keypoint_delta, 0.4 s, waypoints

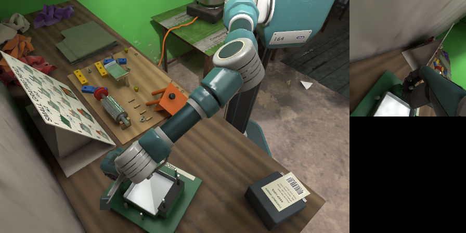R -168 668 323, 11 99 9, -86 5 51, 4, tips 16 35 123, 25 58 124, 6 50 122, -10 43 56, -22 41 51. Base. Camera 1556, -1 77 64, 100 2 0

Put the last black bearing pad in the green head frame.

R492488502505498495513500491t503536482i495482492m499487493r500499500l501500501 B500500500
